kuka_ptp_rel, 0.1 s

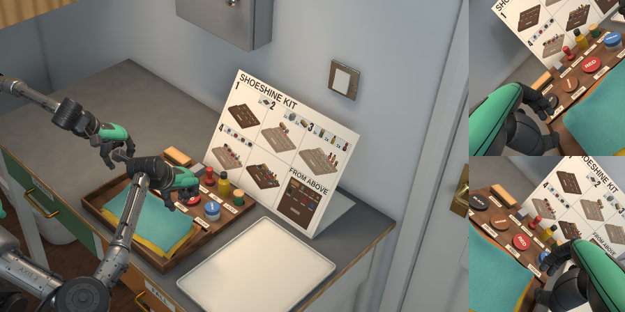R joints 48 67 -38 115 59 -68 27, 524 -272 138, 1 -1 -100, 98 21 1, 26, tips 15 27 124, 23 67 126, 6 67 125, -10 40 66, -21 39 60. L joints 87 21 -84 104 45 -86 77, 504 -48 134, 0 0 -100, -100 9 0, 25, tips 15 -27 124, 23 -67 125, 6 -67 125, -10 -40 66, -22 -39 60. Torso joints 239. Base. Camera -87 -1133 1172, 52 56 -65, 74 -68 1

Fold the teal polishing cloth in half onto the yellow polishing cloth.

R: PTP_REL {A1 -1.17, A2 3.05, A3 1.10, A4 2.14, A5 1.75, A6 0.94, A7 0.64}
R: GRIP(25.7)
L: PTP_REL {A1 0.19, A2 1.27, A3 0.63, A4 2.59, A5 0.53, A6 -1.35, A7 0.58}
L: GRIP(25.4)
